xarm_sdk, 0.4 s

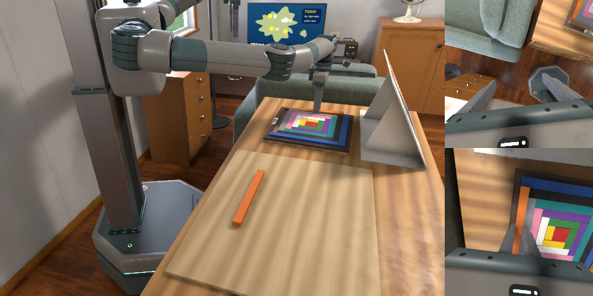R 736 -3 41, 0 1 -100, -44 -90 0, 21. L 433 361 293, 0 0 -100, 0 -100 0, 128. Base. Camera 276 -1203 595, 5 86 -51, 100 -7 -3
right.set_servo_cartesian([735.7, -2.9, 40.5, -179.8, 0.4, -26.1])
right.set_gripper_position(140)
left.set_servo_cartesian([432.7, 360.8, 293.0, 180.0, 0.1, 0.1])
left.set_gripper_position(850)
base.move(0.0, 0.0, 0.0)

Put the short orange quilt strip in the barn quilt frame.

right.set_servo_cartesian([736.4, -4.2, 39.6, -179.9, 0.4, -26.1])
right.set_gripper_position(240)
left.set_servo_cartesian([433.0, 360.9, 292.8, 180.1, 0.1, 0.0])
base.move(0.1, 0.0, 0.0)
